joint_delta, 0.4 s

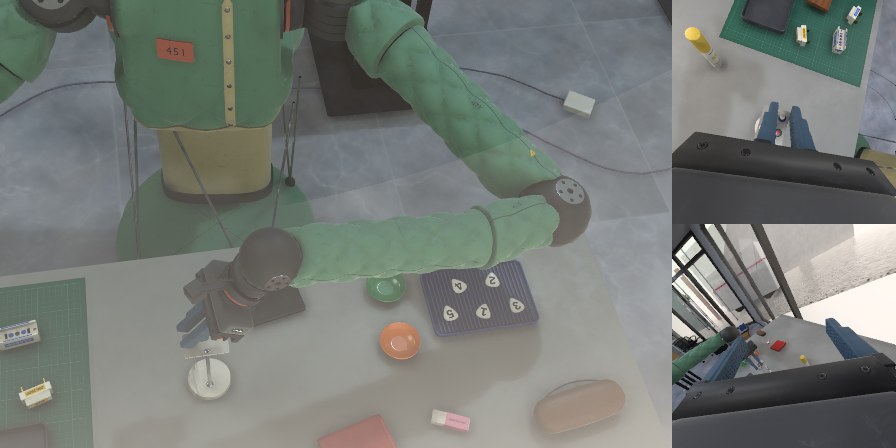R joints 50 42 -5 99 -70 71 -18, 816 -354 406, 39 92 -7, 89 -39 -23, 110. L joints 79 42 -72 119 -92 66 -1, 682 -13 151, 13 -59 -80, -97 -23 0, 17. Torso joints 512. Camera 1330 81 1411, -55 9 -83, 6 100 7

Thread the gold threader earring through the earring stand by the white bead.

R497500501502500499499500 L532529530509557526489522 T503
